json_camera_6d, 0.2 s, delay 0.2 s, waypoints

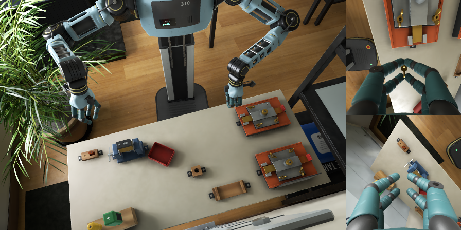R -328 8 922, -2 70 71, 51 -61 61, 14, tips 19 -15 131, 19 15 131, -19 15 131, -19 -15 131. L 289 -54 1148, 8 65 76, 13 75 -65, 0, tips 19 8 130, 19 -5 130, -19 -5 130, -19 10 130. Base. Camera 1138, -7 -43 -90
{"right": {"position": [-0.328, 0.008, 0.922], "rotation": [-0.857, -0.381, 0.346, 0.514, -0.605, 0.608], "gripper": 0.014, "thumb": [0.019, -0.015, 0.131], "index": [0.019, 0.015, 0.131], "middle": [-0.019, 0.015, 0.131], "ring": [-0.019, -0.015, 0.131]}, "left": {"position": [0.289, -0.054, 1.148], "rotation": [0.988, -0.153, 0.020, 0.129, 0.747, -0.652], "gripper": 0.000, "thumb": [0.019, 0.008, 0.130], "index": [0.019, -0.005, 0.130], "middle": [-0.019, -0.005, 0.130], "ring": [-0.019, 0.010, 0.130]}, "base": [0.000, 0.000, 0.000]}

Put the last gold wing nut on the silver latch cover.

{"right": {"position": [-0.328, 0.008, 0.922], "rotation": [-0.857, -0.381, 0.345, 0.514, -0.603, 0.610], "gripper": 0.014, "thumb": [0.019, -0.015, 0.131], "index": [0.019, 0.016, 0.131], "middle": [-0.019, 0.015, 0.131], "ring": [-0.019, -0.015, 0.131]}, "left": {"position": [0.409, -0.076, 1.150], "rotation": [0.975, -0.223, 0.009, 0.188, 0.797, -0.574], "gripper": 0.000, "thumb": [0.019, 0.000, 0.126], "index": [0.019, 0.009, 0.123], "middle": [-0.019, 0.008, 0.124], "ring": [-0.019, -0.003, 0.124]}, "base": [0.000, 0.000, 0.000]}
